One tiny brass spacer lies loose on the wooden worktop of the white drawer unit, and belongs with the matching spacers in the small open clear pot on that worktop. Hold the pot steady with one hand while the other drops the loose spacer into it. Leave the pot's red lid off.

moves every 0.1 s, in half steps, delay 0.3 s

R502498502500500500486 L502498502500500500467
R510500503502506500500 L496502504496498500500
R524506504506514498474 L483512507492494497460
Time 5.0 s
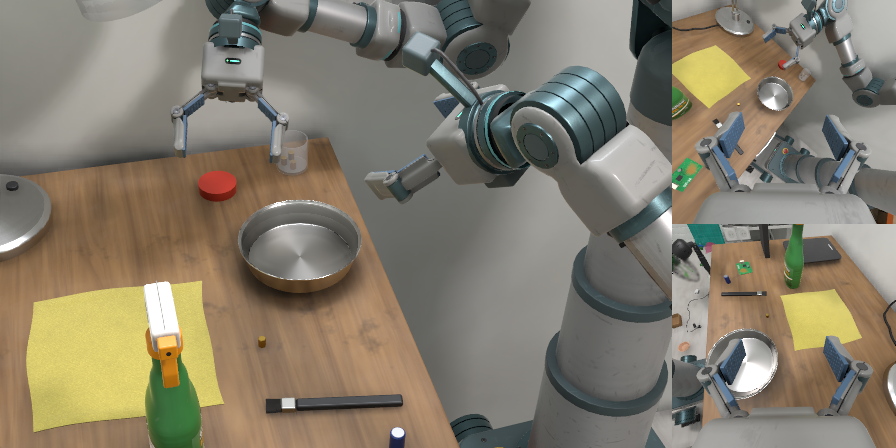C540 R472682498499553415400493497096e547678562 L520647453452558565560468573096e603655379

R535512513510522497500 L473524510488490495460
R542516525512530497500 L465534513483488493471
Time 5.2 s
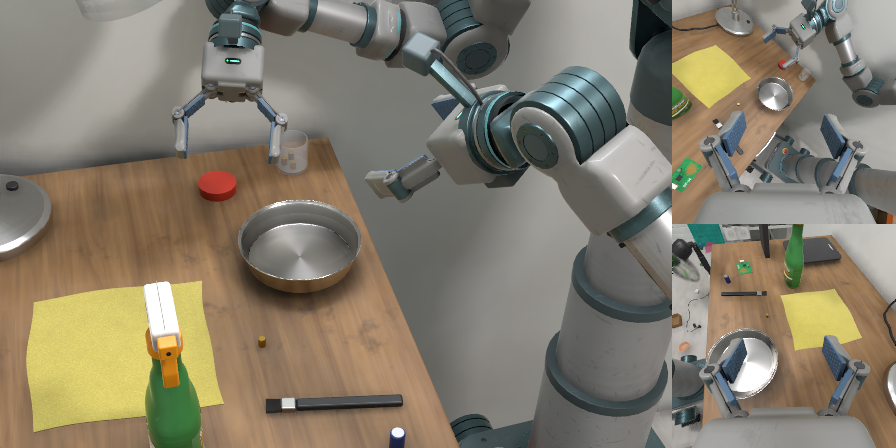C540 R472683498498553415400493497088e547678562 L519647453452559565560468573086e603655379

R543516536510534497500 L459542517481488492500
R539516543508536497500 L457548517481488492500
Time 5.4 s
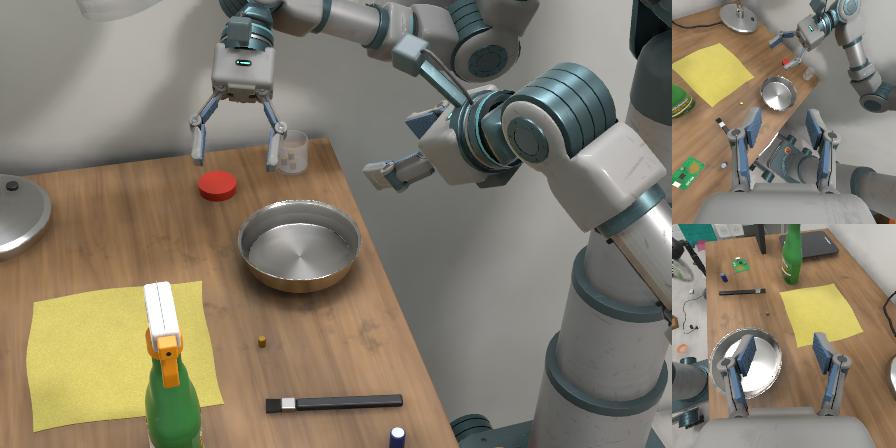C540 R475684498493556417400494504068e551679562 L517649454451561562558470576048e600656380

R534516549508536499500 L459552515482488495500
R532516551506536498500 L461554515482488497500
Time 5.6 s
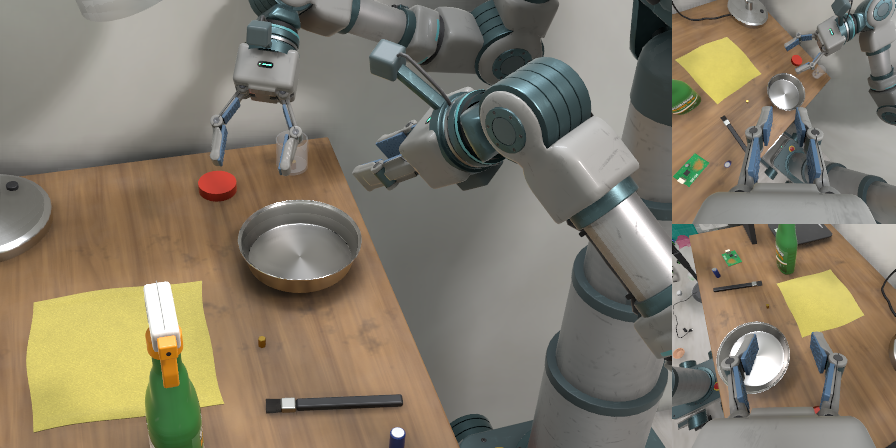C540 R480686502484560421401494516068e559681563 L512654455450567555553474580030e595657383

R530516551504538498500 L465556513484490499500
R526518550502538500500 L467556511486492501500
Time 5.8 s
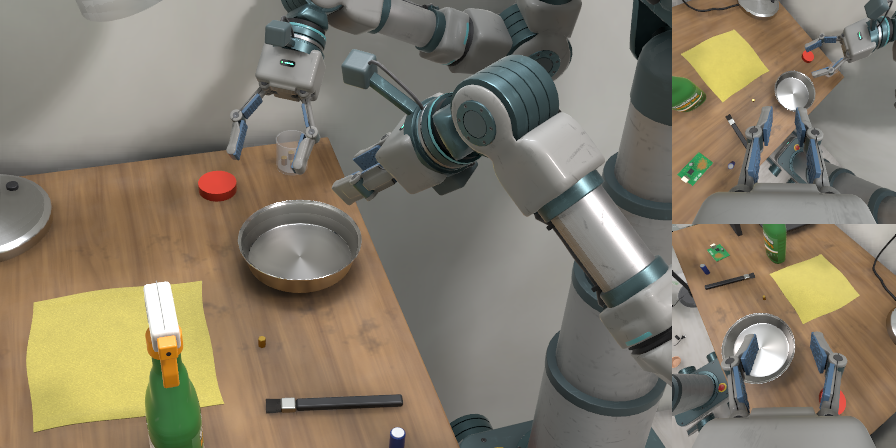C540 R484688507474562426405495529068e569682564 L507660457450572548549478584030e589659387

R526520548500538502500 L467558509488492501500
R524520548498538502500 L469560508490494501500
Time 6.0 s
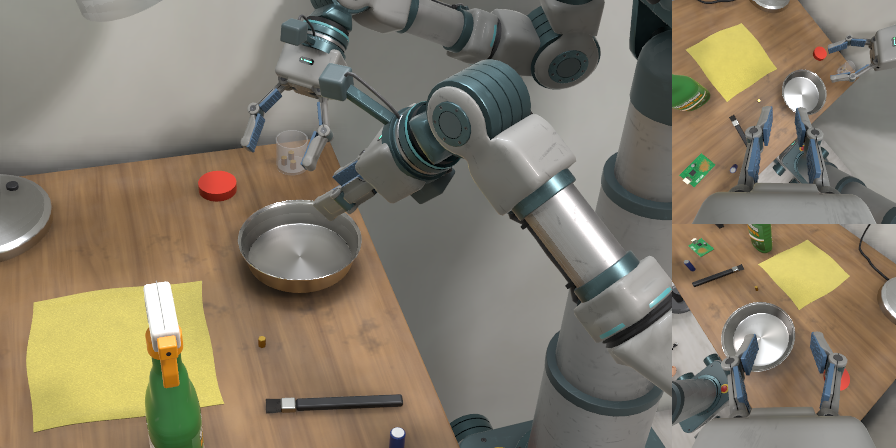C540 R487690512464564432410495542068e578682564 L503666459449575541545483587030e586661391

R524522546498536504500 L472562504492496503500
R522522546498536504500 L474562504494498505500
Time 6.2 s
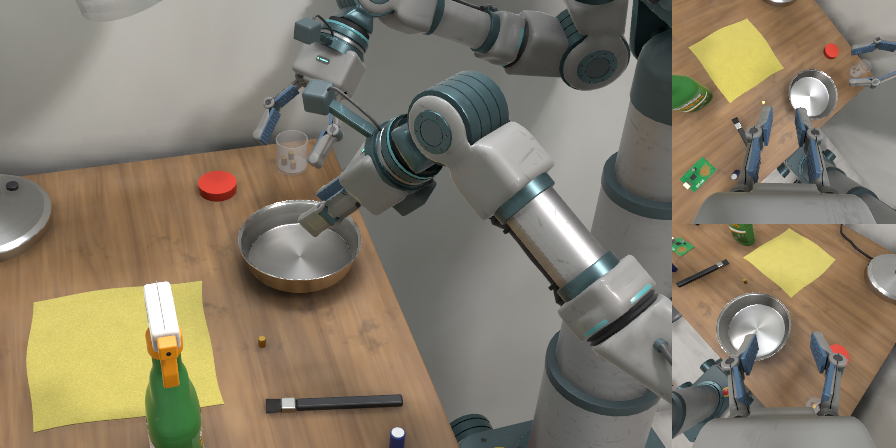C540 R489691516457564436415494552068e588681563 L500671459448577537543486589030e584663394

R523524544496538506500 L474562502493500507500
R523524542494538505500e565472461 L474564500495500508500
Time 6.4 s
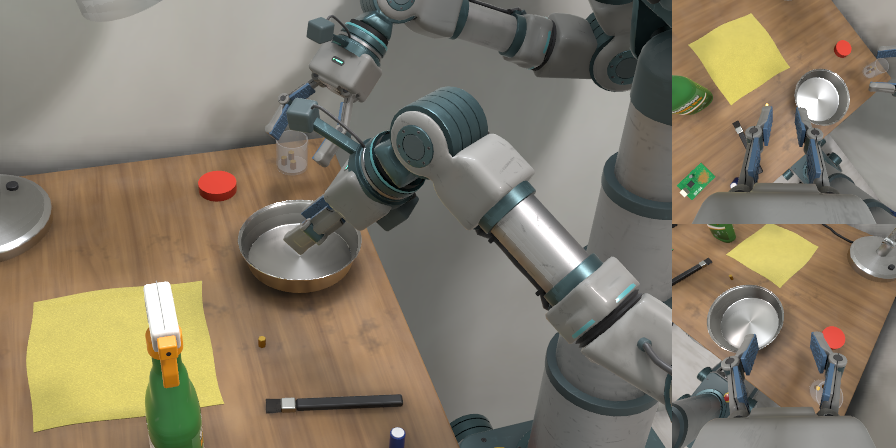C540 R492695523446563444425494566068e597680560 L496680460447578532541490591030e583665397

R521524542494536505500e559472487 L476564498497502508500
R521524542491536507500e554470506 L478564498499504510500
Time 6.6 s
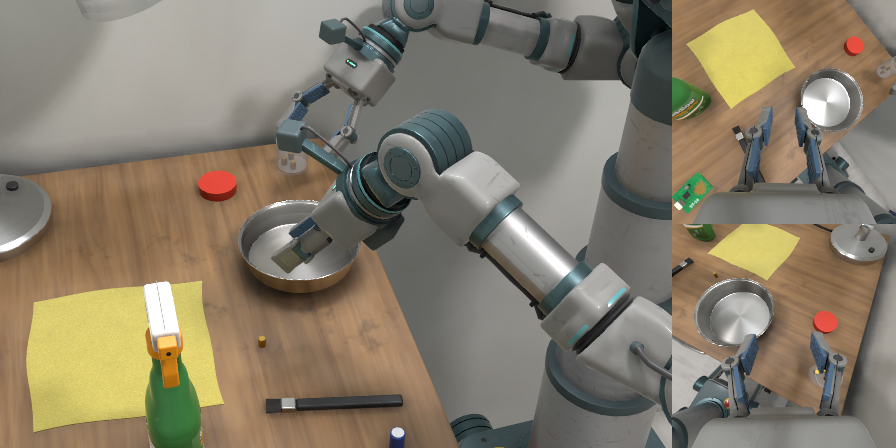C540 R494697527440562450433494574068e605677556 L493685461446578531541493591030e583666399

R519524538491534507500e546472498 L480560496499504512500
R518522532491530507500 L482554497501506512500
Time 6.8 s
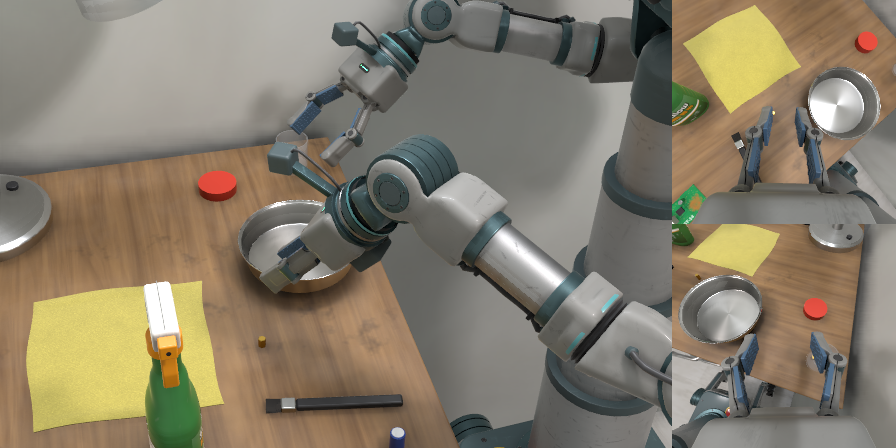C540 R497700533430559459447495585068e613674551 L489695461444577529541496591030e584667401

R514516523493524507500 L486542495501506510500
R509510517496516506500 L490528495502504506500
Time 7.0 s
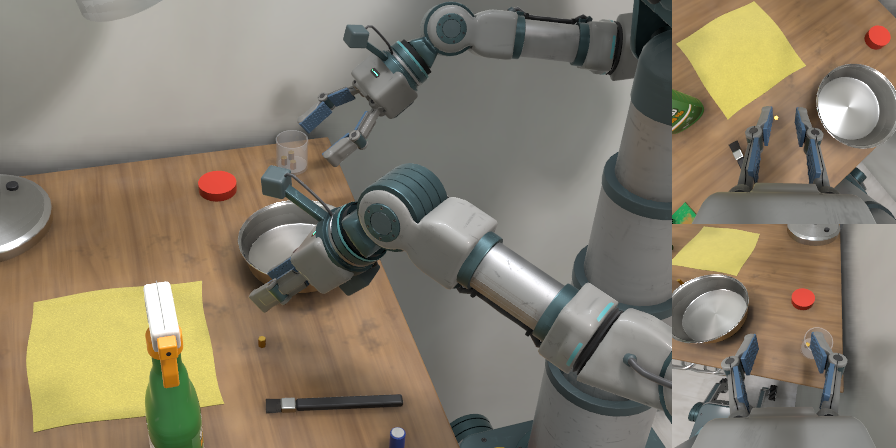C540 R499703537424556467459497591068e619671552 L486702460441575530543498590030e584668402

R505504510498510502500 L496516498502502504500
hold
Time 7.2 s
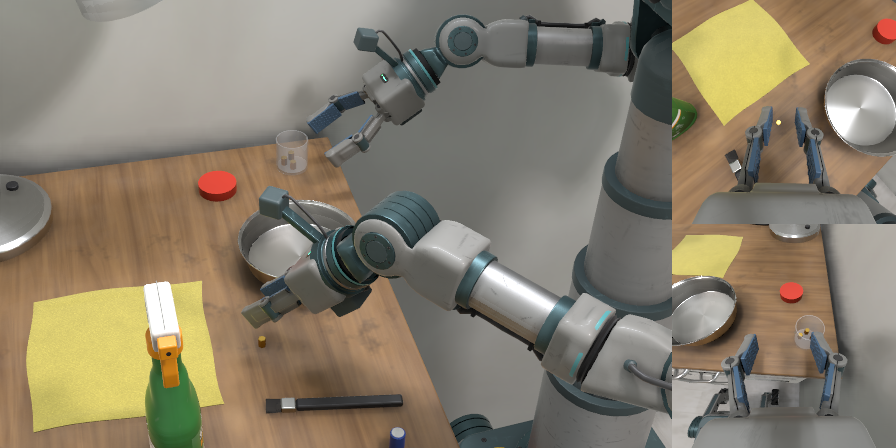C540 R500706540419553474469499595068e623668550 L484708460439573531545500589030e585669403

hold
R502498500
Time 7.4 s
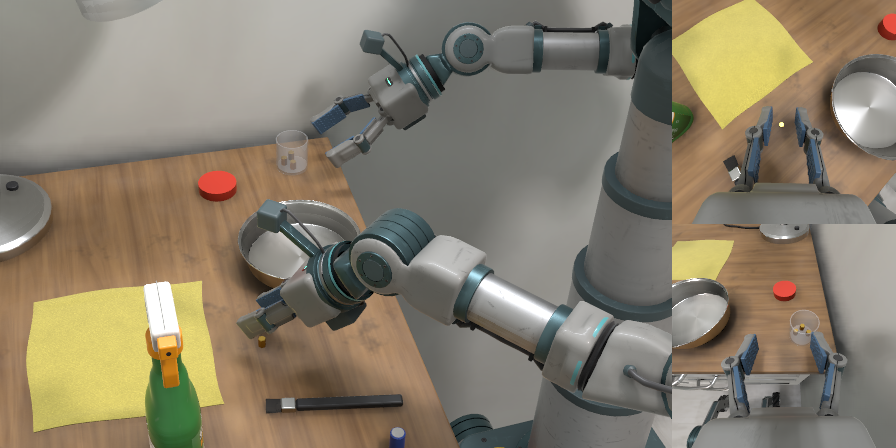C540 R501707542417551477474500596068e625667548 L483710459438572532546500589030e586669403

hold
hold
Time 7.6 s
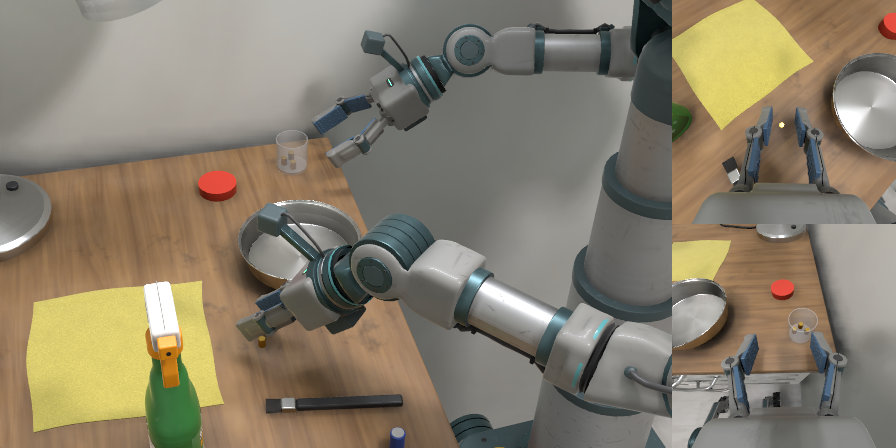C540 R501707542417551478475500597068e625667547 L483711459438571533547500589030e586670403

R502496500 L502496500
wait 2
L502496502
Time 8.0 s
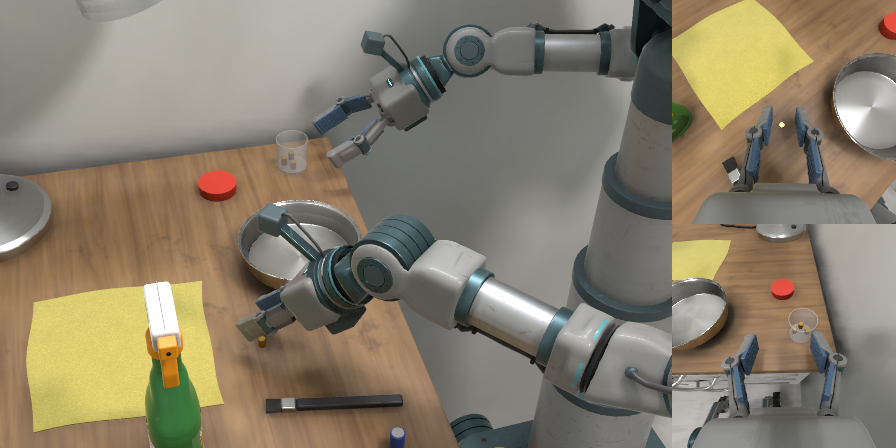C540 R501707542417551478475500597068e625667547 L483711459438571533546500589030e586670403

L502498500
L502504500
L502508498
L502508498
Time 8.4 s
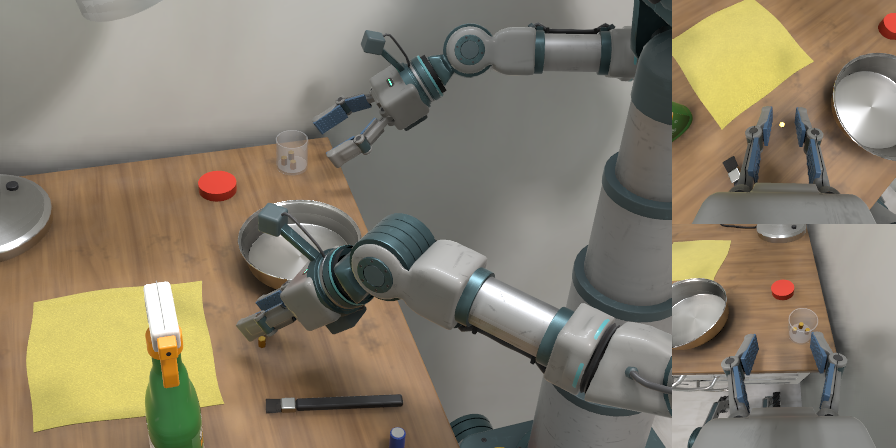C540 R501707542417551478475500597068e625666547 L483711459438571533546500589030e586669403

L502508500
L502508500
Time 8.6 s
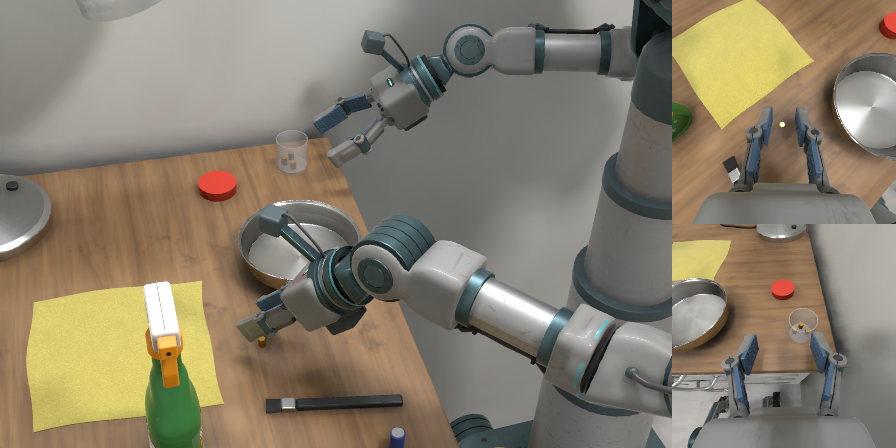C540 R501707542417551478475500597068e625666547 L483711459438571533546500589030e586670403

L502508500
L502508500
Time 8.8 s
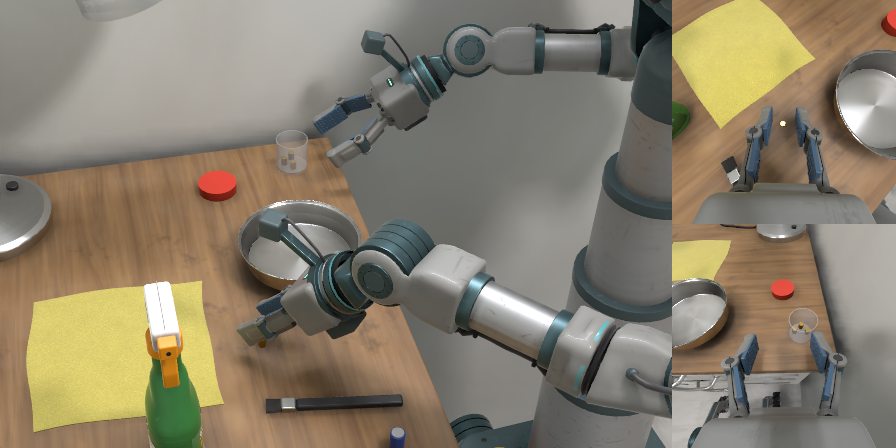C540 R501707542417551478475500597068e625666547 L483713459438571533546500589030e586670403

L502508502
L502508502
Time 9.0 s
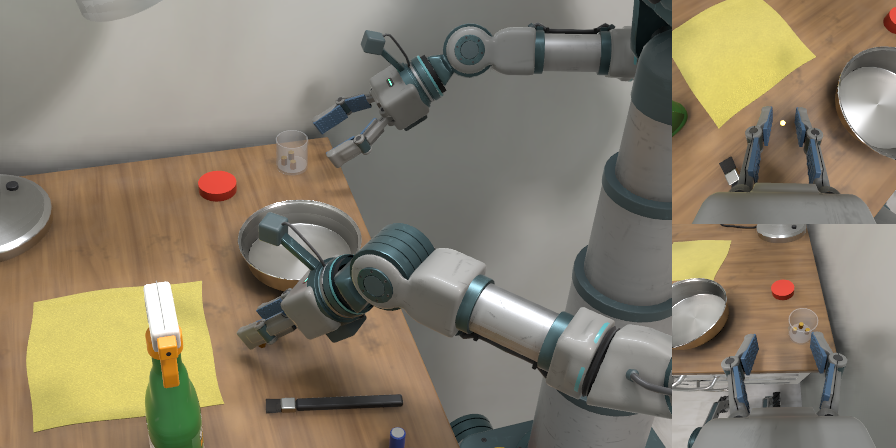C540 R501707542417551478475500597068e625666547 L484714459438571533546500589030e587670404

L502508502
L500508500
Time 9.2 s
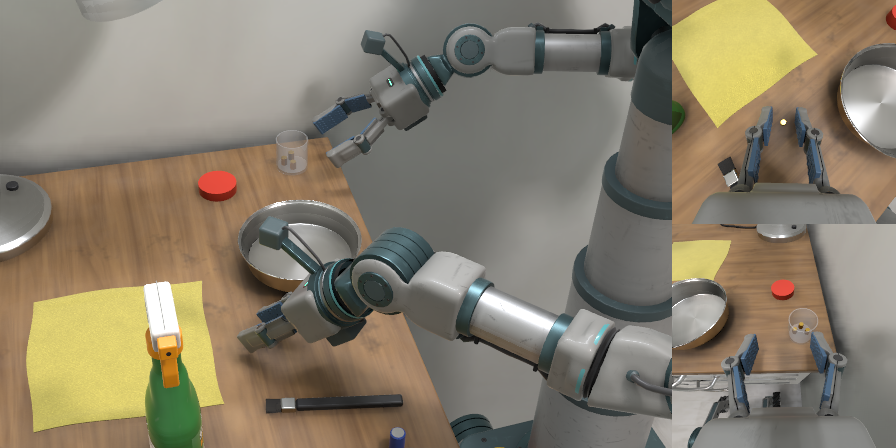C540 R501707542417551478475500597068e625666547 L484715459438571533546500589030e587670404

L500508500
L502498500
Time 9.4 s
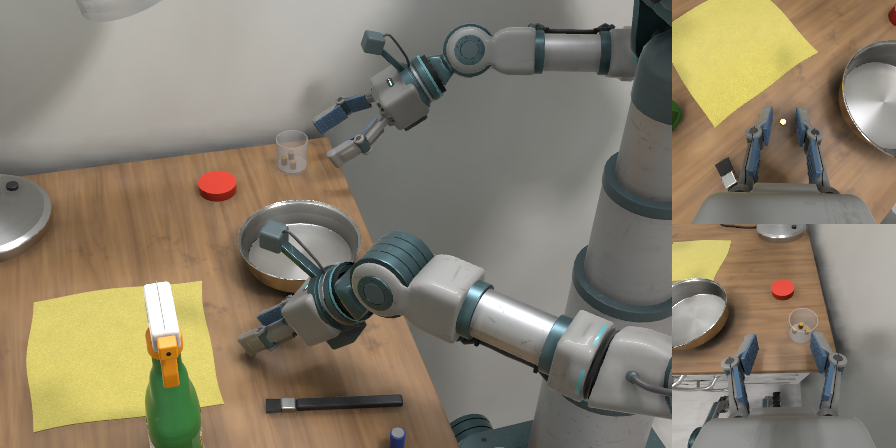C540 R501707542417551478475500597068e625666547 L484716459438571533546500589030e587670404

hold
hold
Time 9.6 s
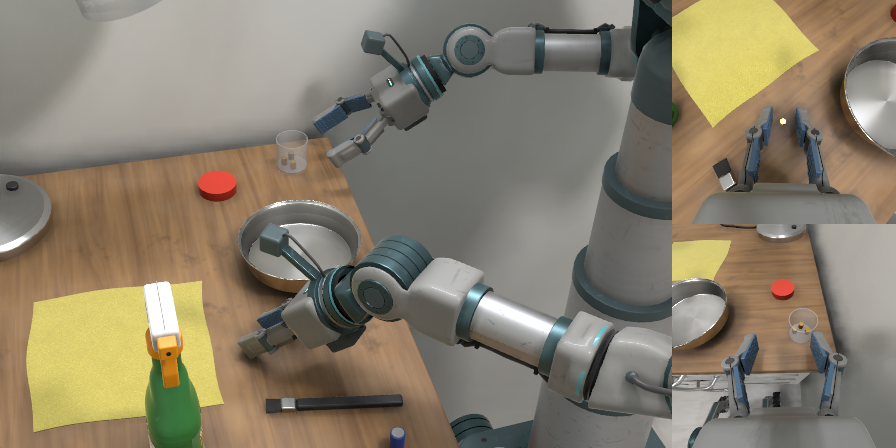C540 R501707542417551478475500597068e625666547 L484717459438571533546500589030e587670405

hold
hold
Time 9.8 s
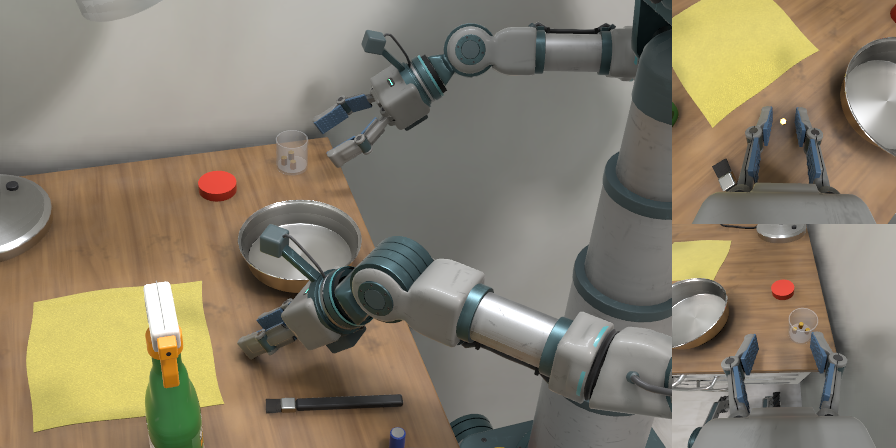C540 R501707542417551478475500597068e625666547 L484717459438571533546500589030e587670405

hold
L500498500500500500490
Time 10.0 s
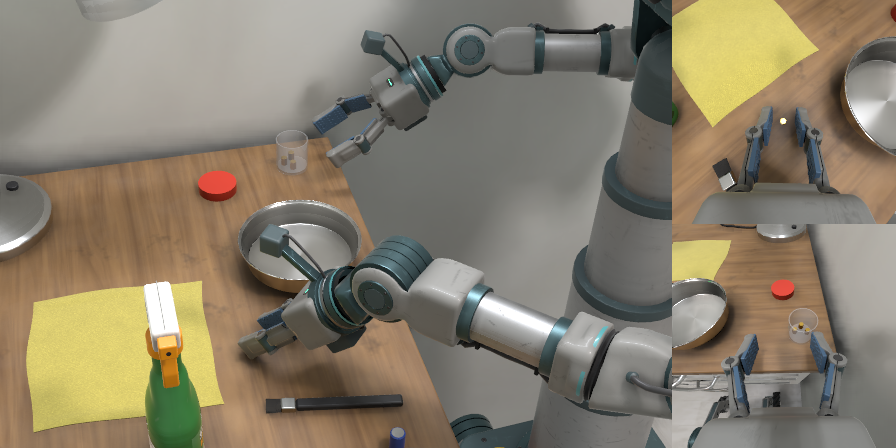C540 R501707542417551478475500597068e625667547 L484717459438571533546500589030e587670405

L500496500500500500490
L502496502500500500492
L502496502
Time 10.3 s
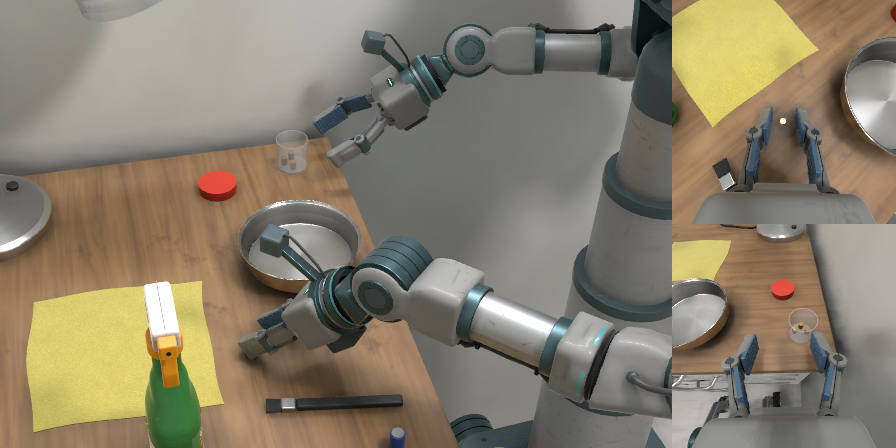C540 R501707542417551478475500597068e625667547 L484717459438571533546500589030e587670405

L502496502500500500490
hold
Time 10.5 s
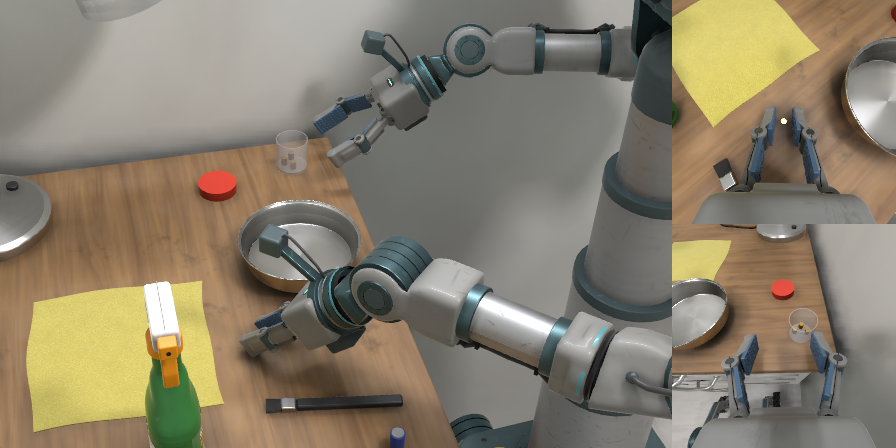C540 R501707542417551478475500597068e625667547 L484717458438571533546500589020e587670405

hold
hold
